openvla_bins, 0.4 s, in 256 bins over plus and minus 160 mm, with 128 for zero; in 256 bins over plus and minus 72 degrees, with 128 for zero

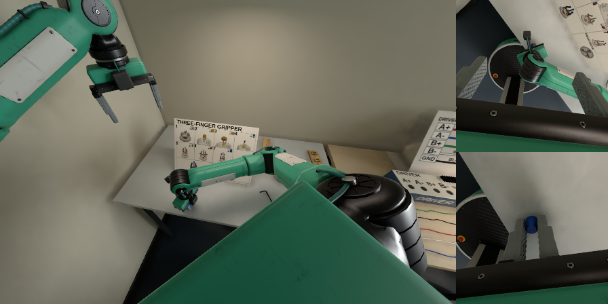R -175 248 702, -1 68 73, 41 -67 63, 15. L -256 -117 430, 0 68 73, 82 -41 39, 110. Base. Camera 705, 0 -68 -73

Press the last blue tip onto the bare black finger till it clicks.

188 89 125 128 129 129 0 128 128 128 128 128 128 255 128 128 128
